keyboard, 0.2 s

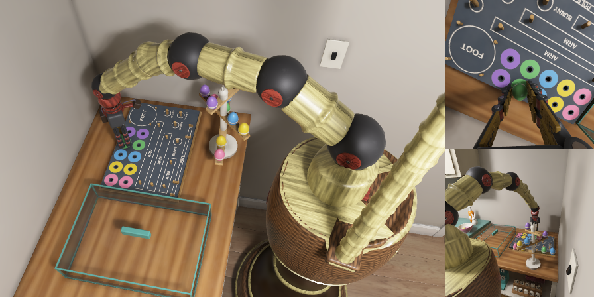R -362 1181 847, 0 100 -1, 35 -1 -94, 34. Base. Camera 1236, 1 83 56, 100 -1 0

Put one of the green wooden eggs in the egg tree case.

> f1 x10
